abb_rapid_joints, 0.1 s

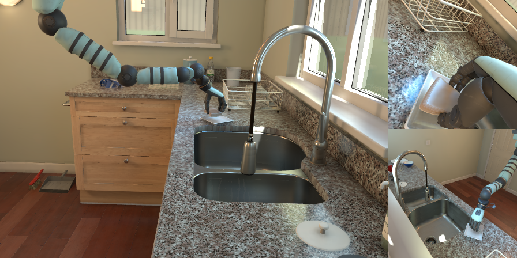R joints -8 48 53 -21 -63 6, 712 172 970, 0 -1 -100, 91 40 0, 46, tips 15 14 125, 23 75 125, 5 75 126, -13 70 122, -33 69 110. Torso joints 416. Base. Camera 578 -1514 1394, 2 95 -30, 100 -1 3
MoveAbsJ [-8.0,47.7,52.7,-20.6,-63.1,5.6], vmax, fine, tool0;
g_MoveTo 45.9;
Set_thumb [15.4,13.7,124.8];
Set_index [23.0,74.5,125.5];
Set_middle [5.0,74.6,125.6];
Set_ring [-12.9,70.4,121.9];
Set_little [-32.7,69.3,109.6];
Set_torso [416.2];
Set_base [0.0,0.0,0.0];

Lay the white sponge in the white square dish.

MoveAbsJ [-5.8,53.9,37.9,-26.9,-54.2,1.1], vmax, fine, tool0;
g_MoveTo 30.9;
Set_thumb [14.7,19.0,124.2];
Set_index [23.0,72.4,125.1];
Set_middle [5.0,73.7,125.4];
Set_ring [-13.1,68.6,121.2];
Set_little [-32.3,69.3,109.6];
